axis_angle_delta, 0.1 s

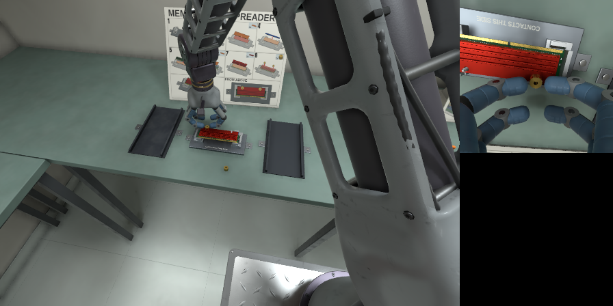R 738 359 39, 0 0 -100, -18 98 0, 16, tips 18 -16 131, 18 16 131, -18 16 131, -18 -16 131. Camera 272 203 546, 58 10 -81, 17 -98 0

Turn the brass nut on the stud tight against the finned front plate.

position: -0.5 0.8 0.0; rotation: 0.00 0.00 1.00 29.5; gripper: 1.7; thumb: 0.0 0.0 0.0; index: 0.0 0.0 0.0; middle: 0.0 0.0 0.0; ring: 0.0 0.1 0.0
